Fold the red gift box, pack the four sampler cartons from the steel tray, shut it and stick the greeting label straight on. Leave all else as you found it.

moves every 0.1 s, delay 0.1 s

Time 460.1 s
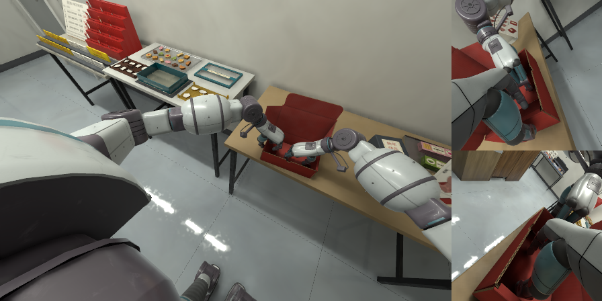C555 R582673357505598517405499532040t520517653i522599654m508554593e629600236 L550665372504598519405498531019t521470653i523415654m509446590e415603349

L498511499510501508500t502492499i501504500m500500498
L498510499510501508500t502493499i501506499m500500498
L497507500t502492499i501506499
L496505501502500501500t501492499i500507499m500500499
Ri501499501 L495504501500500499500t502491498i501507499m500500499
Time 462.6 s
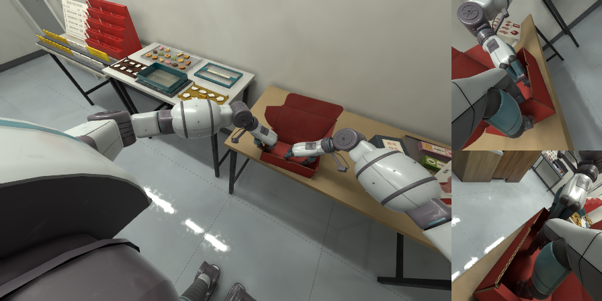C555 R581673357504598517405498531040t520517653i521599655m508554593e629600236 L546666372515597521405508531000t524454652i525430653m509445581e405602346

L500499500500500499500t502473489i504523490
L500498500499501498500t503472488i505525489
L500498501498502496500
L500497501498502495500
L499498500498501495500
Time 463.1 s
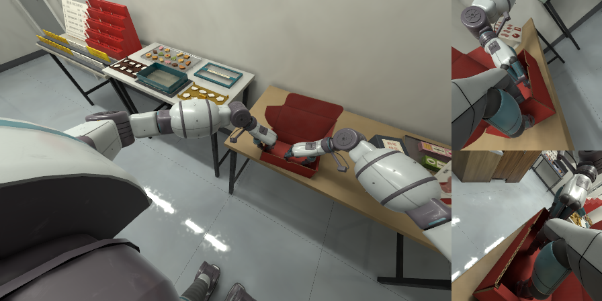C555 R581673357504598517405498531040t520517653i521599654m508554593e629600236 L545666372519596520406512532000t524454652i525430654m509444580e404602345

L500497500498501495500
L500497500499502496500
hold
Rt505503500
Rt505503501
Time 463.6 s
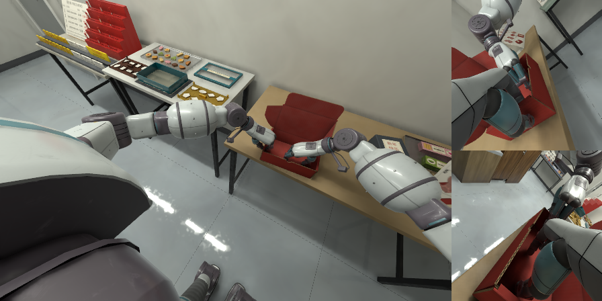C555 R581673357503598517405498531040t520517653i521599654m508554593e629600236 L545665372525595518408518534000t524453652i524430654m509444580e402603344

hold
L501500500499500500500
Rt505503500 L501504500499500502500
L501507500499500504500
L502510500500500506500
L501512500500500506500
L501515500500500506500
